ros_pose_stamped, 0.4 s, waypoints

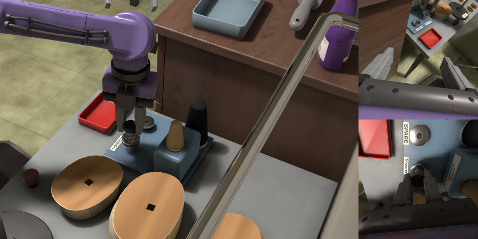R 559 88 79, 0 0 -100, 88 47 0, 25. L 351 321 158, 58 -59 -56, -64 -76 14, 94. Camera 1088 -497 838, -42 59 -68, 78 62 6
right_pose: {position: {x: 0.5595, y: 0.0877, z: 0.0793}, orientation: {x: 0.516, y: 0.857, z: 0.000, w: 0.002}}
right_gripper: {position: 0.0249}
left_pose: {position: {x: 0.3505, y: 0.3214, z: 0.1585}, orientation: {x: 0.841, y: -0.272, z: 0.413, w: 0.219}}
left_gripper: {position: 0.0940}

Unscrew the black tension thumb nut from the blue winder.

right_pose: {position: {x: 0.5597, y: 0.0878, z: 0.0789}, orientation: {x: 0.067, y: 0.998, z: 0.001, w: 0.001}}
right_gripper: {position: 0.0150}
left_pose: {position: {x: 0.3507, y: 0.3214, z: 0.1584}, orientation: {x: 0.841, y: -0.272, z: 0.413, w: 0.219}}
